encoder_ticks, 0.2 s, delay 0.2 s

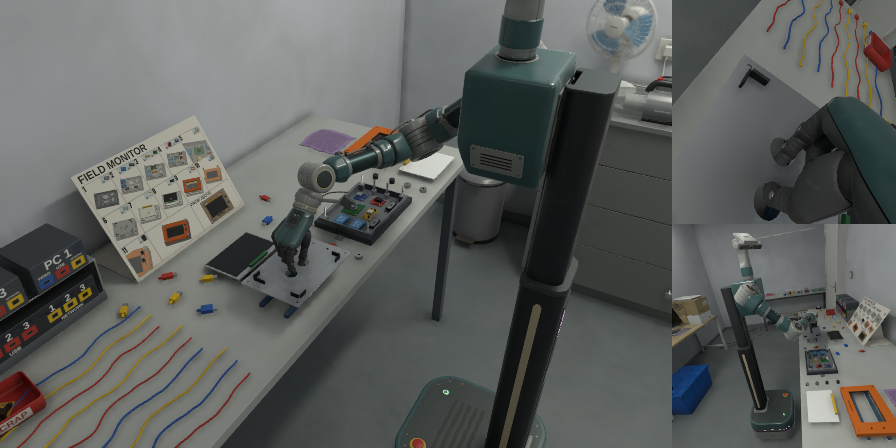R joints 45 6 -73 80 59 -54 -24, 440 221 867, 0 5 -100, 7 100 5, 8, tips 15 30 124, 16 60 126, 7 45 63, -10 43 56, -22 41 51. Torso joints 803. Base. Camera -195 1072 1715, 43 -70 -57, -86 -51 -2
2558,2117,1223,2961,2720,1434,1772,8,15,30,124,16,60,126,7,45,63,-10,43,56,-22,41,51,803,0,0,2048

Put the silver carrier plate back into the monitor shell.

2578,2252,1251,3113,2773,1384,1783,0,16,39,122,17,50,123,7,45,63,-10,42,56,-21,41,51,802,0,0,2048
